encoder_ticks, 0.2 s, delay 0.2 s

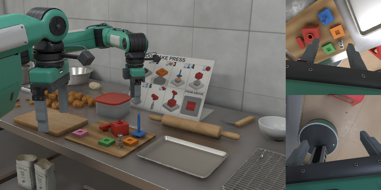R joints 121 63 -100 120 -69 98 -123, 460 -302 301, 0 0 -100, 0 -100 0, 110. L joints 96 44 -90 105 95 -93 84, 569 203 191, 0 0 -100, 40 -92 -1, 59. Torso joints 591. Base. Camera 755 -973 575, -13 95 -30, 99 13 0
3423,2766,912,3412,1261,3168,650,110,3136,2554,1027,3245,3128,987,3006,59,591,0,0,2048

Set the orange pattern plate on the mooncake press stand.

3426,2765,913,3410,1264,3171,650,110,3093,2543,982,3284,3076,1058,3341,59,588,0,0,2048
